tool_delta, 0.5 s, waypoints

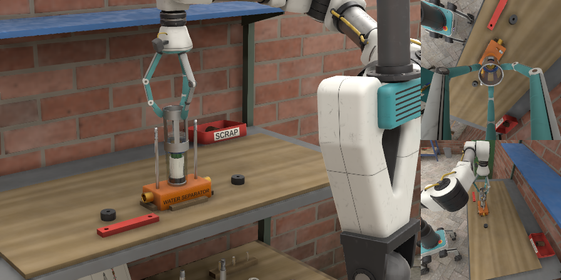R -84 405 1590, 0 100 0, -61 0 79, 53, tips 0 -33 198, 28 17 199, -28 17 199. Base. Camera 637, 0 29 96, 100 1 0

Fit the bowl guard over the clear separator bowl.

R500500580500501501485t500517496i476485492m524485492 B501500500
